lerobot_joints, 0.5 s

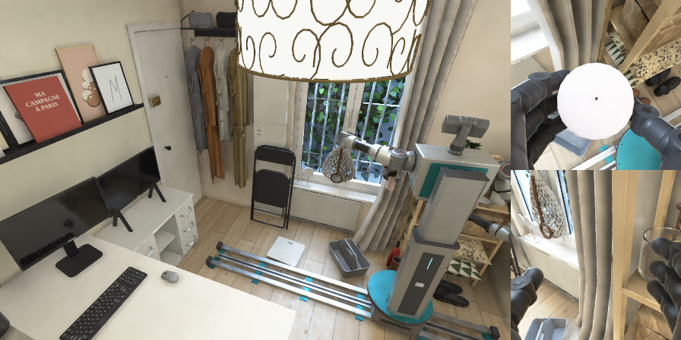R joints -35 25 -25 126 -33 -6 128, 398 -152 945, 85 49 -18, 50 -87 0, 100, tips 0 -60 145, 23 58 147, 0 58 147, -23 58 147. L joints 90 54 -113 137 -142 52 -26, 429 150 977, 49 -38 -79, -62 -79 0, 50, tips 0 33 144, 23 -29 146, 0 -34 146, -23 -29 146. Torso joints 790. Base. Camera -1469 706 2060, 83 22 -51, 25 -97 -1
{"right_j1.pos": -35.2, "right_j2.pos": 24.5, "right_j3.pos": -24.7, "right_j4.pos": 126.4, "right_j5.pos": -33.3, "right_j6.pos": -5.9, "right_j7.pos": 127.8, "right_grip.pos": 79, "right_thumb_x.pos": 0.0, "right_thumb_y.pos": -60.0, "right_thumb_z.pos": 144.9, "right_index_x.pos": 23.0, "right_index_y.pos": 57.9, "right_index_z.pos": 146.5, "right_middle_x.pos": 0.0, "right_middle_y.pos": 57.9, "right_middle_z.pos": 146.5, "right_ring_x.pos": -23.0, "right_ring_y.pos": 57.9, "right_ring_z.pos": 146.5, "left_j1.pos": 90.0, "left_j2.pos": 53.9, "left_j3.pos": -113.4, "left_j4.pos": 136.6, "left_j5.pos": -142.5, "left_j6.pos": 52.0, "left_j7.pos": -26.3, "left_grip.pos": 39, "left_thumb_x.pos": 0.0, "left_thumb_y.pos": 33.0, "left_thumb_z.pos": 144.4, "left_index_x.pos": 23.0, "left_index_y.pos": -28.9, "left_index_z.pos": 146.4, "left_middle_x.pos": 0.0, "left_middle_y.pos": -34.4, "left_middle_z.pos": 145.9, "left_ring_x.pos": -23.0, "left_ring_y.pos": -28.7, "left_ring_z.pos": 146.3, "t1.pos": 790.4, "forward.pos": 0.0, "left.pos": 0.0, "turn_left.pos": 0.0}

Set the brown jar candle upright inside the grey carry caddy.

{"right_j1.pos": -35.2, "right_j2.pos": 24.5, "right_j3.pos": -24.7, "right_j4.pos": 126.3, "right_j5.pos": -33.3, "right_j6.pos": -5.9, "right_j7.pos": 127.7, "right_grip.pos": 79, "right_thumb_x.pos": 0.0, "right_thumb_y.pos": -60.1, "right_thumb_z.pos": 144.9, "right_index_x.pos": 23.0, "right_index_y.pos": 57.6, "right_index_z.pos": 146.8, "right_middle_x.pos": 0.0, "right_middle_y.pos": 57.6, "right_middle_z.pos": 146.8, "right_ring_x.pos": -23.0, "right_ring_y.pos": 57.6, "right_ring_z.pos": 146.8, "left_j1.pos": 90.1, "left_j2.pos": 53.9, "left_j3.pos": -113.4, "left_j4.pos": 136.7, "left_j5.pos": -142.4, "left_j6.pos": 52.0, "left_j7.pos": -26.3, "left_grip.pos": 28, "left_thumb_x.pos": 0.0, "left_thumb_y.pos": 3.9, "left_thumb_z.pos": 135.3, "left_index_x.pos": 23.0, "left_index_y.pos": -13.0, "left_index_z.pos": 142.4, "left_middle_x.pos": 0.0, "left_middle_y.pos": -17.0, "left_middle_z.pos": 142.4, "left_ring_x.pos": -23.0, "left_ring_y.pos": -12.8, "left_ring_z.pos": 142.3, "t1.pos": 790.4, "forward.pos": -1.6, "left.pos": -9.9, "turn_left.pos": -0.6}
